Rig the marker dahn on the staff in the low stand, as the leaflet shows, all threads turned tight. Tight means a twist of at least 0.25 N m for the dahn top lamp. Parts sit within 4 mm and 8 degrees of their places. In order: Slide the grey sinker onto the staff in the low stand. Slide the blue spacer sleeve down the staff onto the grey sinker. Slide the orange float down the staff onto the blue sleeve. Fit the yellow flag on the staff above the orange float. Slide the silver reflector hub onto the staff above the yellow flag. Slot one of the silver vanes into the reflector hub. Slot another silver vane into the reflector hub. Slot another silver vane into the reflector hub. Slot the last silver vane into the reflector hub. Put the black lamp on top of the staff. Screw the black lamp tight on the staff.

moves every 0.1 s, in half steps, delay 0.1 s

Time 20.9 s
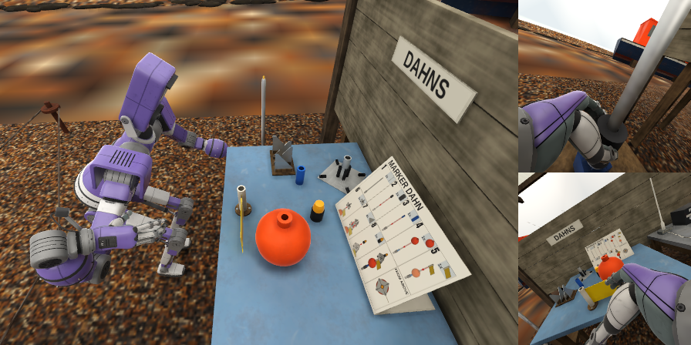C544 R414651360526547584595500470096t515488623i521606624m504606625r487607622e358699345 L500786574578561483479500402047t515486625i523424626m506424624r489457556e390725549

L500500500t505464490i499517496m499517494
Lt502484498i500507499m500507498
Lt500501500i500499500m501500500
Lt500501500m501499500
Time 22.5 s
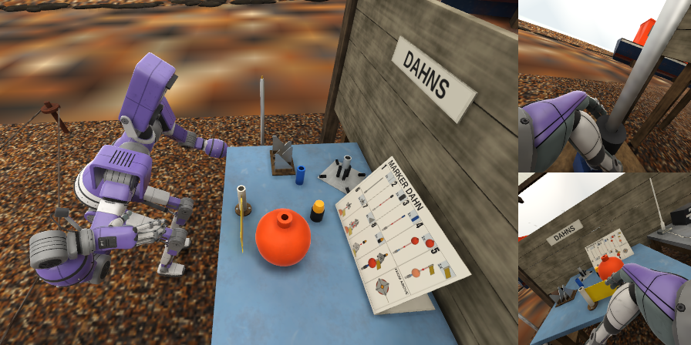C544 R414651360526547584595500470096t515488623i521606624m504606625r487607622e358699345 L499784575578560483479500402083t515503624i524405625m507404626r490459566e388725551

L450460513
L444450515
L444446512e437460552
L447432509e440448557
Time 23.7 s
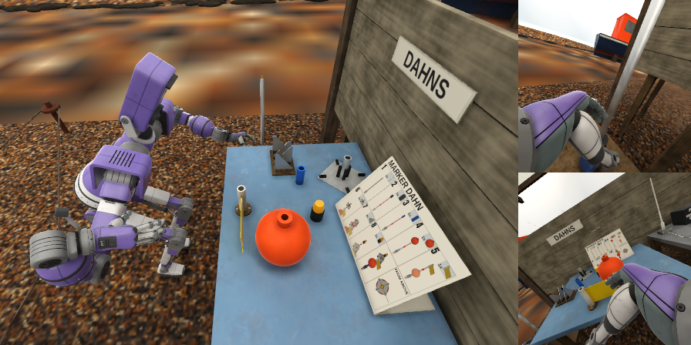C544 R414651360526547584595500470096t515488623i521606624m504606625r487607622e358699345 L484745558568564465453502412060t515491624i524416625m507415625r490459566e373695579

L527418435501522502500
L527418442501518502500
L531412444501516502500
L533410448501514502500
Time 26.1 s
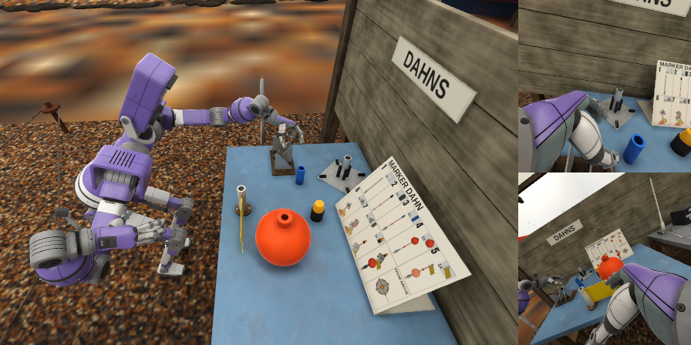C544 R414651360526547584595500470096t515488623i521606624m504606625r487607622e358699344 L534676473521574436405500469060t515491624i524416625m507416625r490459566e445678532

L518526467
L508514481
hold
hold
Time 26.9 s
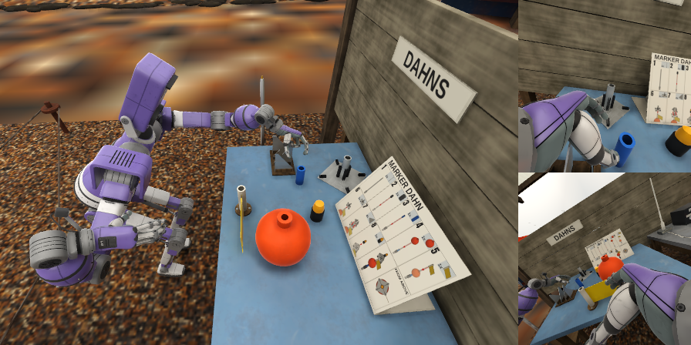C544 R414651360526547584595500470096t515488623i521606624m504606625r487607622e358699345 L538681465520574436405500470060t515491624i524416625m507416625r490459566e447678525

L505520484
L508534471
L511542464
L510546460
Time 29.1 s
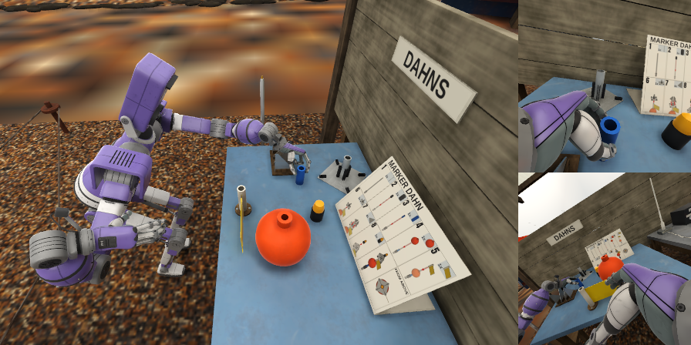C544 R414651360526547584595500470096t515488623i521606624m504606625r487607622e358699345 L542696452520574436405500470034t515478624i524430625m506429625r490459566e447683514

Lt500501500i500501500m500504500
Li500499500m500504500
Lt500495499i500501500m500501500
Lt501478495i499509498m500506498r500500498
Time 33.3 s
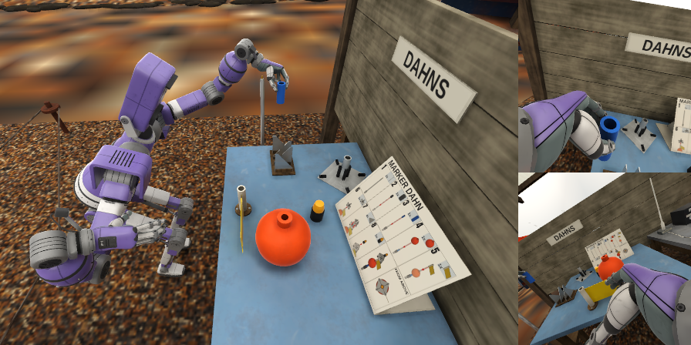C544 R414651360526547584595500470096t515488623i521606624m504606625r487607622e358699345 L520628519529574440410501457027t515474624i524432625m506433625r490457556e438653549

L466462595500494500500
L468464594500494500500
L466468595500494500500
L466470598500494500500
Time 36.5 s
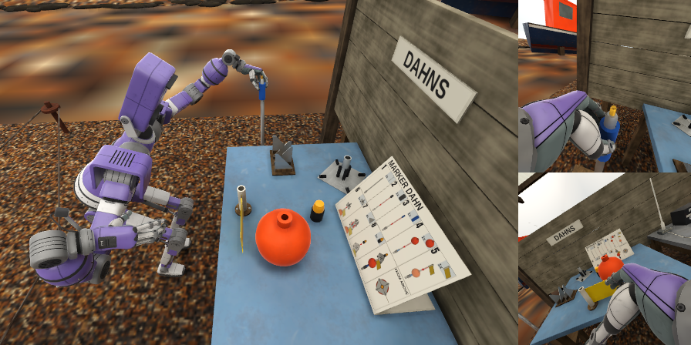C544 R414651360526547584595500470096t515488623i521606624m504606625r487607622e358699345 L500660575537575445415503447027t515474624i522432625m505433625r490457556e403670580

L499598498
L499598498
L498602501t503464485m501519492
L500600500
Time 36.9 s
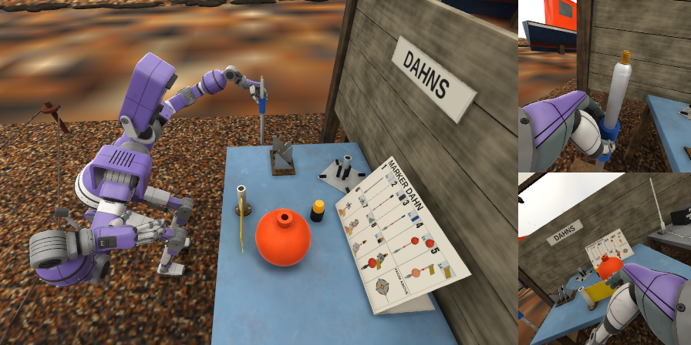C544 R414651360526547584595500470096t515488623i521606624m504606625r487607622e358699345 L500681574537575445415503447027t515474624i523432625m505433625r490457556e393675582

L500600500e475512504
L499600498
L500600500
L499600498
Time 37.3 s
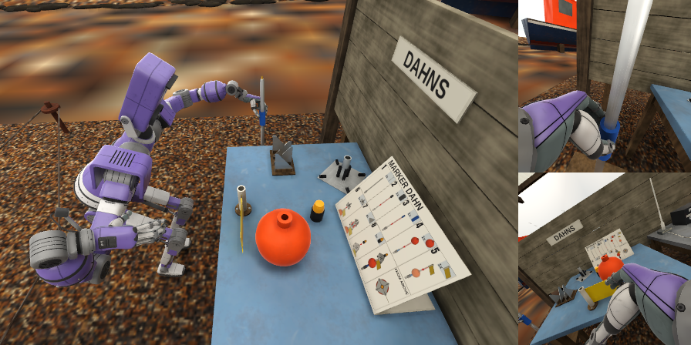C544 R414651360526547584595500470096t515488623i521606624m504606625r487607622e358699345 L500705574537575445415502447027t515474624i523432625m507433625r490457556e387680583

L500600500
L500600500
L502600499
L499598498
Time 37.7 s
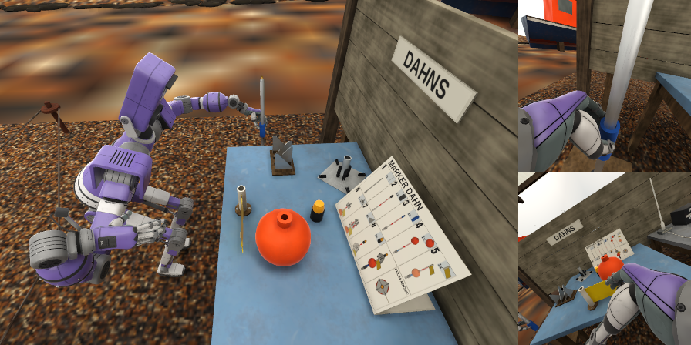C544 R414651360526547584595500470096t515488623i521606624m504606625r487607622e358699345 L500725574537575445415502447027t515474624i523432625m507433625r490457556e387689580

L499602498
L500600500
L502598499
L500588500
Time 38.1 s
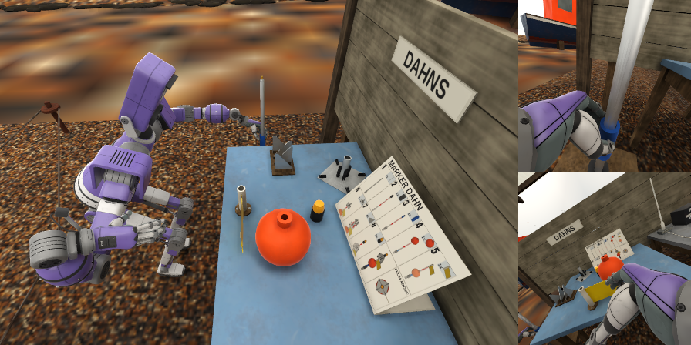C544 R414651360526547584595500470096t515488623i521606624m504606625r487607622e358699345 L500747574537575445415502447027t515474624i523432625m507433625r490457556e389700574

L499576498
L499556498
L500540497
L500530500
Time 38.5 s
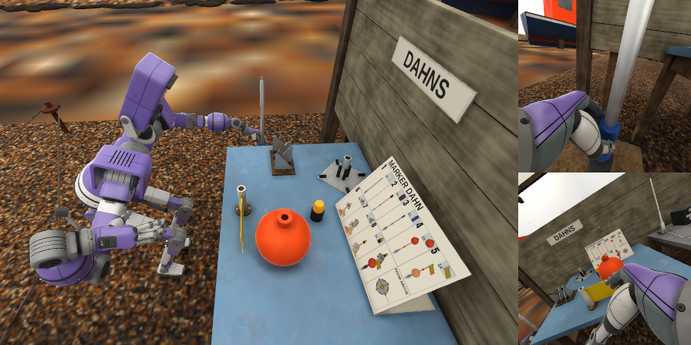C544 R414651360526547584595500470096t515488623i521606624m504606625r487607622e358699345 L499759574537575445415502447027t515474624i523432625m507433625r490457556e391706569

L500524500
L500520500
L502512499
hold
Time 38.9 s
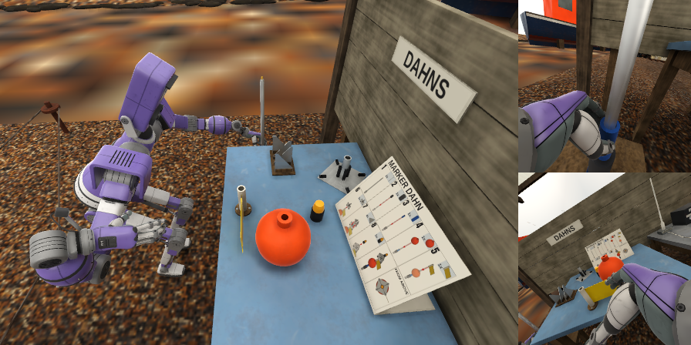C544 R414651360526547584595500470096t515488623i521606624m504606625r487607622e358699345 L499764574537575445415502447027t515474624i523432625m507433625r490457556e393709567

hold
hold
Lt502481495i499510498m499510496
Lt501500500i500501500m500501500
Lt500501500i500499500m500499500
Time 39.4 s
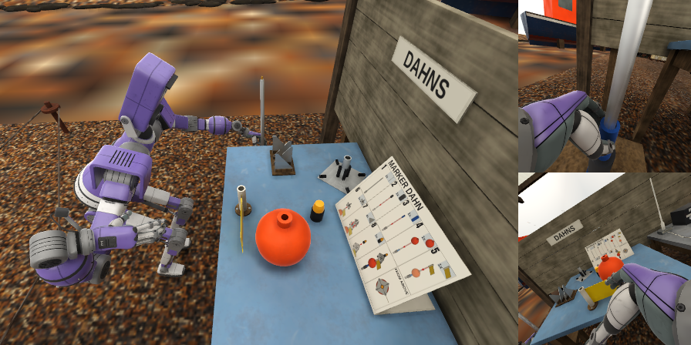C544 R414651360526547584595500470096t515488623i521606624m504606625r487607622e358699345 L500764574537575445415502447027t515475624i523432625m506432625r490457556e393709566

Lt500501500i500499500m500498500
Lt500501500i500498500m500498500
Lt500502500i500498500m500497500
Lt500509500i500491500m500491500r500502504
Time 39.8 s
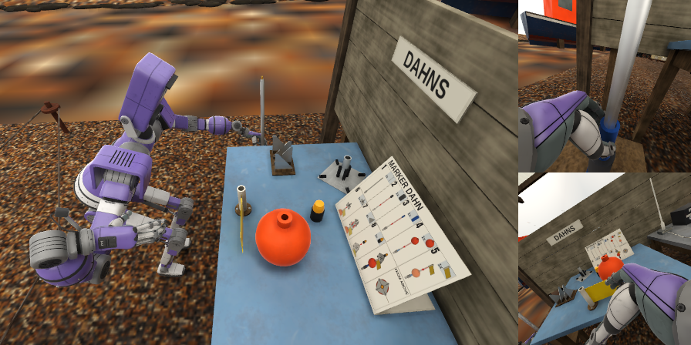C544 R414651360526547584595500470096t515488623i521606624m504606625r487607622e358699345 L500764574537575445415502447032t515477624i523429625m506430625r490457556e393710566

Lt500513500i500487500m500484500r500501505
Lt500512500i500488500m500488500r500501505
Li500494500r500501506
Li500499500m500499500r500501505
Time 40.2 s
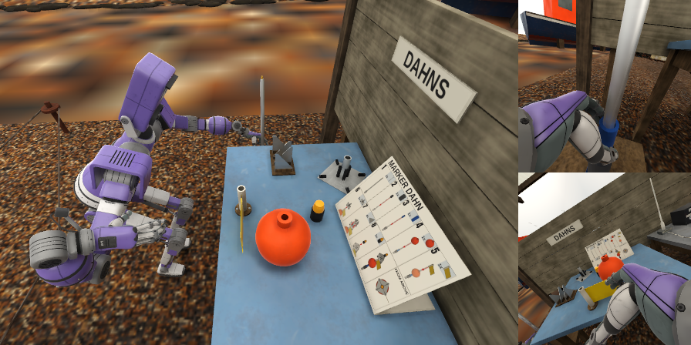C544 R414651360526547584595500470096t515488623i521606624m504606625r487607622e358699345 L500764574537575445415502447059t515489625i523416626m507416625r490458561e393710566

Lr500501504
L496494505
L491482512
L484466525
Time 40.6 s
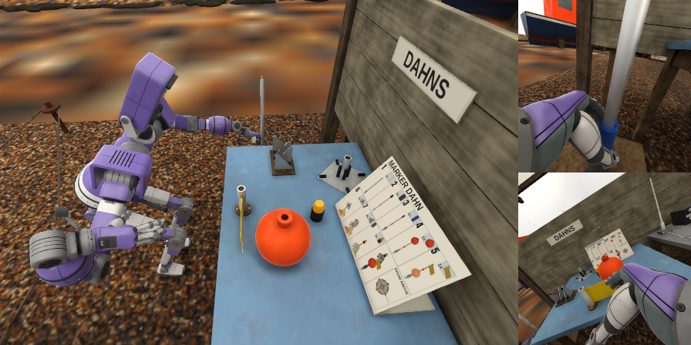C544 R414651360526547584595500470096t515488623i521606624m504606625r487607622e358699345 L499763575537575445415502447061t515491624i523416626m507415625r490460566e392709567

L476452535e475464534
L473440540
L472434539
L472426536498502501500t500505500i500494500m500494500
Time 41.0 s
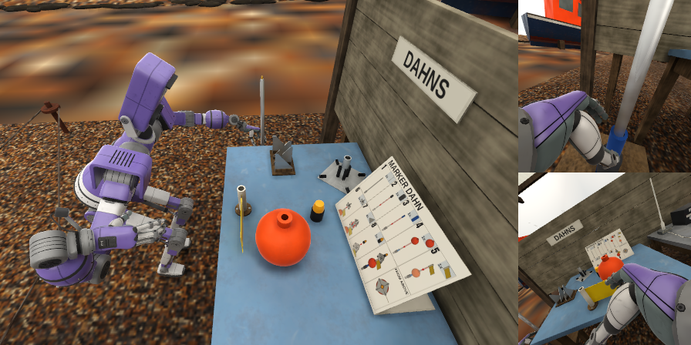C544 R414651360526547584595500470096t515488623i521606624m504606625r487607622e358699345 L495754581537575445416502446061t515491624i523416626m507415625r490460566e387703573

L472414533498504501500
L467418522497512500500
L461438504496526501500
L457456489494534502500
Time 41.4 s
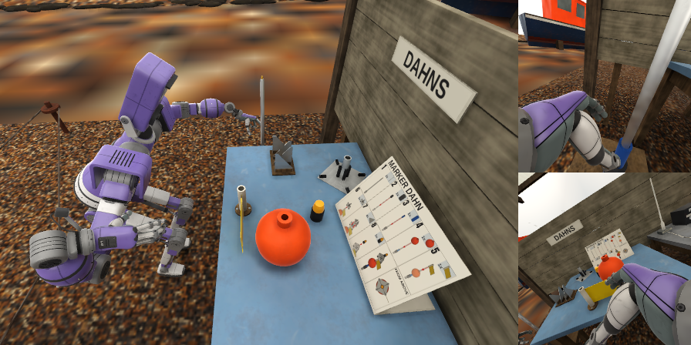C544 R414651360526547584595500470096t515488623i521606624m504606625r487607622e358699345 L487736587533574442412501452071t515496624i523410626m507410625r490460566e380691580

L457468482493538500500
L457474482494538499500
L456474481494538499500
L456474481496538501500
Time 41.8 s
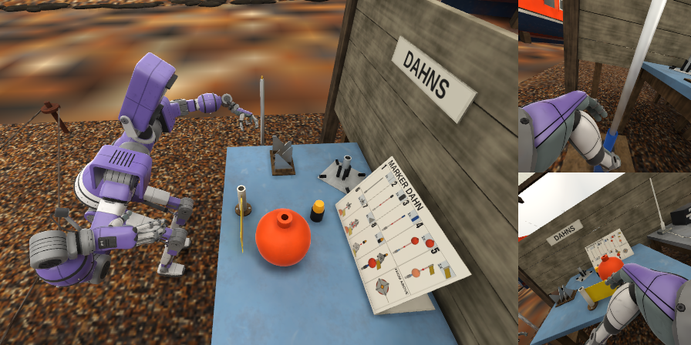C544 R414651360526547584595500470096t515488623i521606624m504606625r487607622e358699345 L478729584516572433403500477071t515496624i523410626m507409625r490460566e379690580

L456472481494538502500
L457472482494538502500
L457474479494538502500
L456474475494538502500
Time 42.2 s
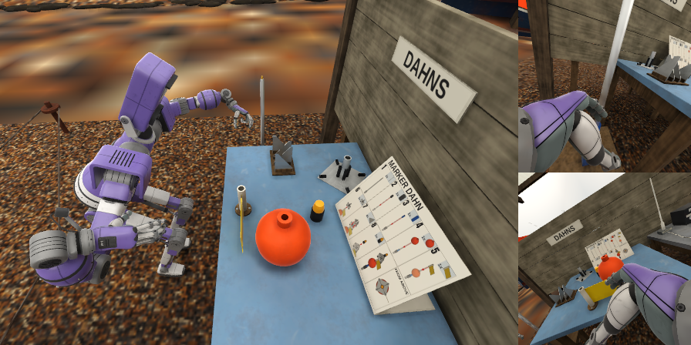C544 R414651360526547584595500470096t515488623i521606624m504606625r487607622e358699345 L469724580499570428400499500071t515496624i523410626m507409625r490460566e381689581

L454474469494538502500
L452474459494538502500
L448472444494538502500e483484508
L448474427494534502500
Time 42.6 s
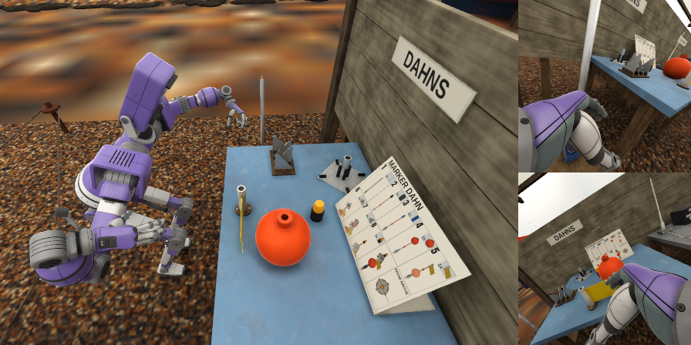C544 R414651360526547584595500470096t515488623i521606624m504606625r487607622e358699345 L457717572476566429405499531071t515496624i523410626m507409625r490460566e380686582

L448476414494530505500
L452480406494524505500
L456482401494520505500
L461482402495516504500
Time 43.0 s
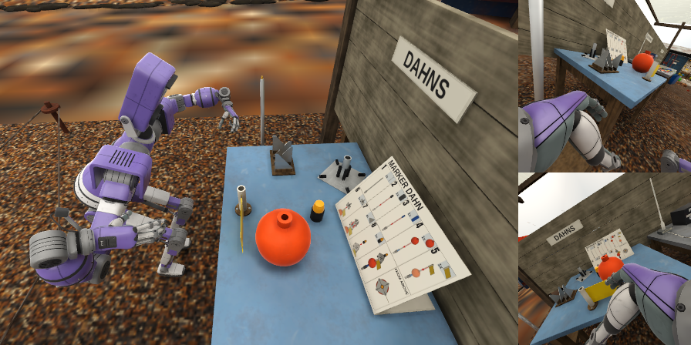C544 R414651360526547584595500470096t515488623i521606624m504606625r487607622e358699345 L446712554460563434414498550071t515496624i523410626m507409625r490460566e373686582

L465480396495516504500
L469476396495514504500
L474472395497514502500e501496502
L481468397497514500500
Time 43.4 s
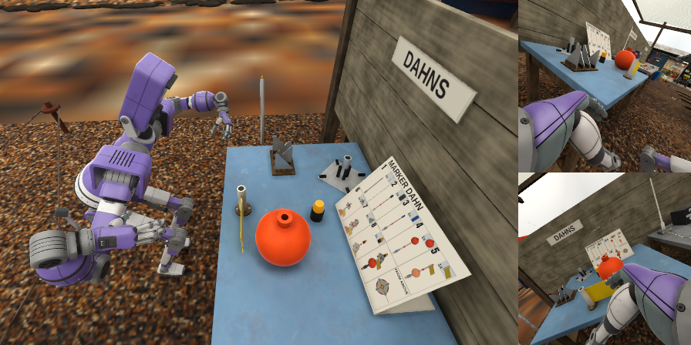C544 R414651360526547584595500470096t515488623i521606624m504606625r487607622e358699345 L438708532451561437420498560071t515496624i523410626m507409625r490460566e370687582

L487464395497516500500
L492462399497516500500
L495460404500514500500e553488501
L499458406502512499500e565530484
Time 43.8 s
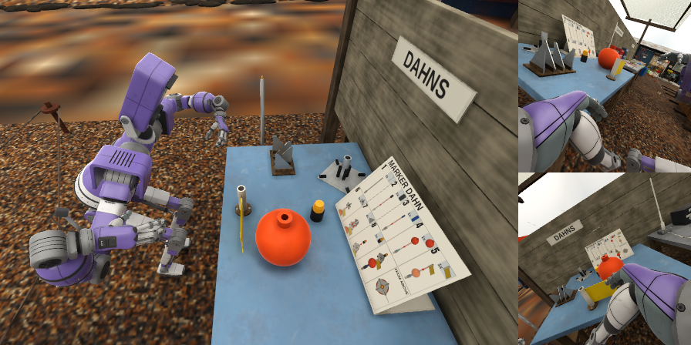C544 R414651360526547584595500470096t515488623i521606624m504606625r487607622e358699345 L434700511443560444429498570071t515496624i523410626m507409625r490460566e379683583

L501456402500512497500
L504458395498512497500
L504464395499508498500
L501470392
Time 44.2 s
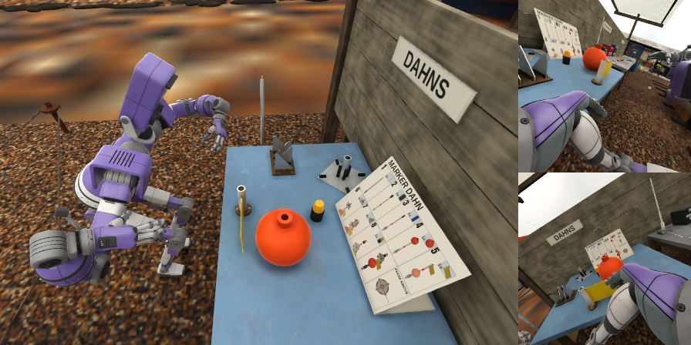C544 R414651360526547584595500470096t515488623i521606624m504606625r487607622e358699345 L434692491439561450436498576071t515496624i523410626m507409625r490460566e397693575

L501476392497496500500
L503484393497492500500
L501494392496488501500
L503502393494482502500
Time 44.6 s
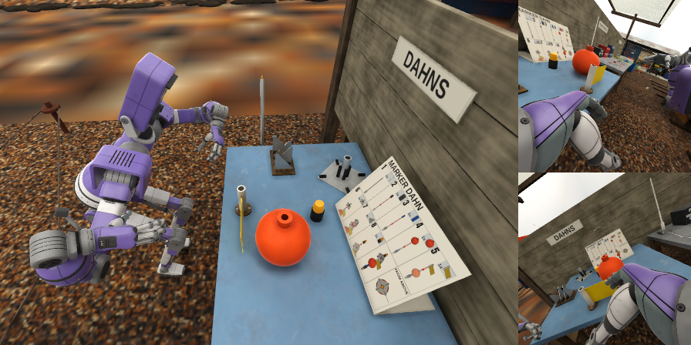C544 R414651360526547584595500470096t515488623i521606624m504606625r487607622e358699345 L434688468440561449434498575071t515496624i523410626m507409625r490460566e414698563

L504508395494476502500
L504514395494472502500
L504520395494470502500
L503522393492468503500
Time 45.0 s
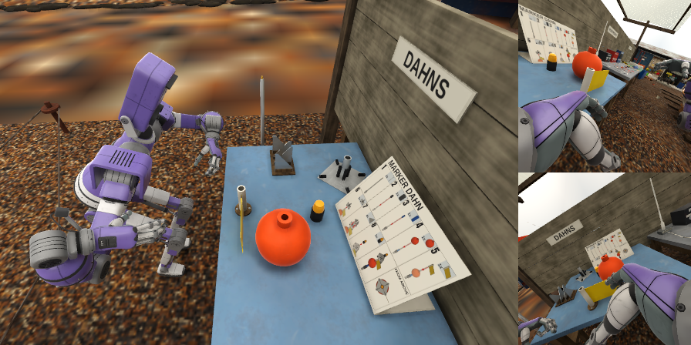C544 R414651360526547584595500470096t515488623i521606624m504606625r487607622e358699345 L435690445448558438423499564071t515496624i523410626m507409625r490460566e423704550

L503522393492468503500
L503524393492466503500
L502522396492466503500
L502522399492468503500
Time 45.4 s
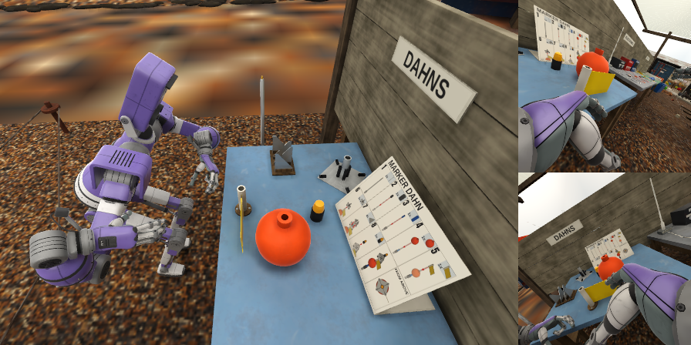C544 R414651360526547584595500470096t515488623i521606624m504606625r487607622e358699345 L436694423462554425411500545071t515496624i523410626m507409625r490460566e426714528

L502520409494472502500e491534402
L503518423496476501500e490522420
L502514446496482501500
L501508464497490502500
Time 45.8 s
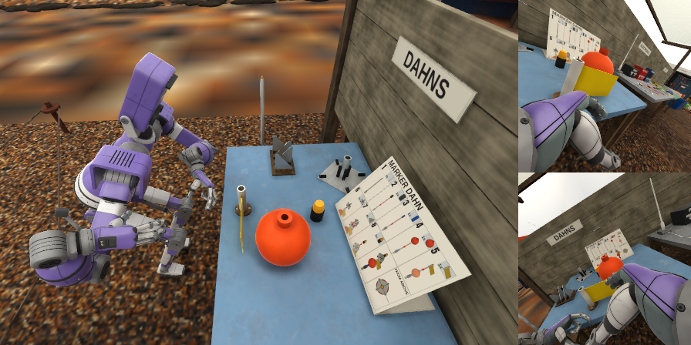C544 R414651360526547584595500470096t515488623i521606624m504606625r487607622e358699345 L436698404476550417404500528071t515496624i523410626m507409625r490460566e424720511

L501504484498496501500
L502502496500498500500
hold
hold
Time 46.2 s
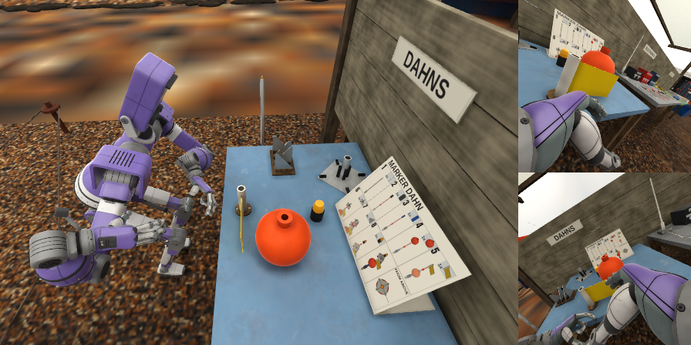C544 R414651360526547584595500470096t515488623i521606624m504606625r487607622e358699345 L437698401478549416403500525071t515496624i523410626m507409625r490460566e423721508

R500498500 L500498500
R500492500e497494500 L500492500e486504491
R497482500e497484500 L498482501e472502483
R497472500e496474501 L498472501e468492484
R500464500e496464501 L499462498e468480484
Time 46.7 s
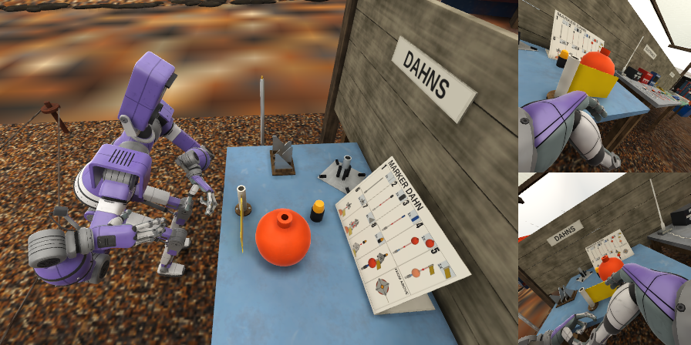C544 R414649360527547584595500470096t515488623i521606624m504606625r487607622e358696344 L436696401478550416403500525071t515496624i523410626m507409625r490460566e419721506

R500456500e496456498 L500456500e471470482
R500448500502500499500e498450494 L500448500e477468480
R500448500e499454496 L500450500502500499500e481466482
R500450500e499454496 L500450500e484462485
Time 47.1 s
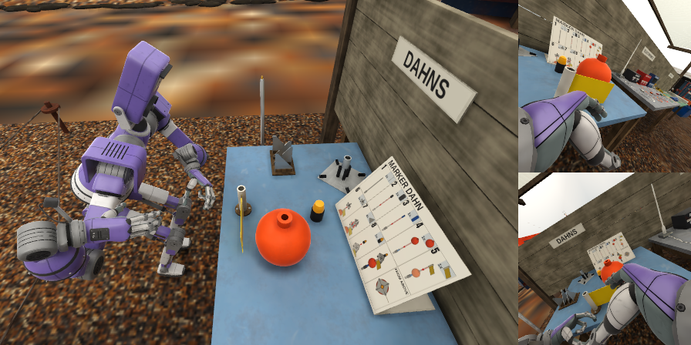C544 R414639360527546584595500470096t515488623i521606624m504606625r487607622e357686343 L437685401478550416403500525071t515496624i523410626m507409625r490460566e414714502

R500456500e499458498 L500458500e484464492
R500458500e499458498 L500458500e485464494
R500458500e499458498 L500458500e487464492
R500456500e500456497 L502454499e488462491
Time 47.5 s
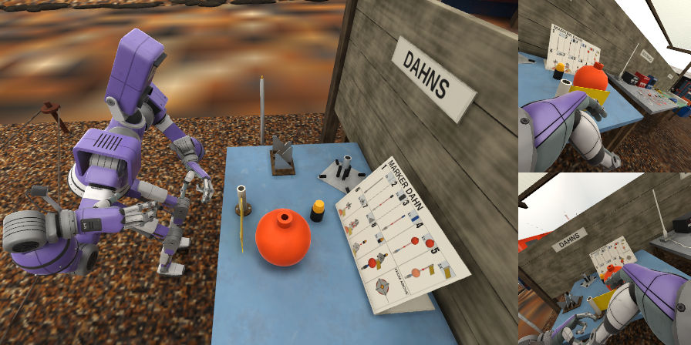C544 R414630360527546584595499470096t515488623i521606624m504606625r487607622e357679343 L436677401478550416403500525071t515496624i523410626m507409625r490460566e412708500

R500456500e500456497 L502454499e488462491
R500456500e499458498 L500456500e488460494
R500458500e499458498 L500458500499500498500e489462496
R500460500e499460498 L500460500e489464496
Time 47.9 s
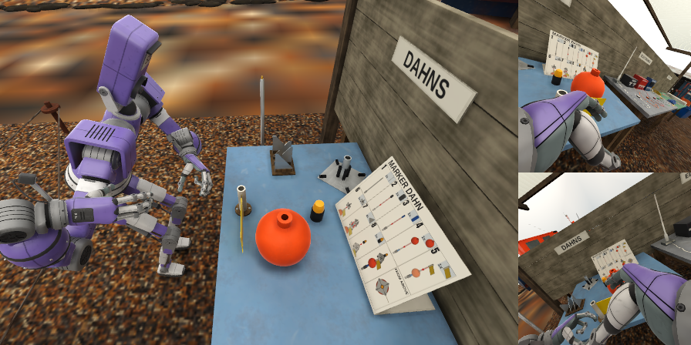C544 R414621360527546584595499470096t515488623i521606624m504606625r487607622e357669343 L437667401478550416403500525071t515496624i523410626m507409625r490460566e409699498

R500458500e502460499 L500458500e491462494
R500454500499500498500e502458499 L500454500e491458492
R500454500e502456499 L500456500e490458493
R500458500e500458500 L500458500e489458496
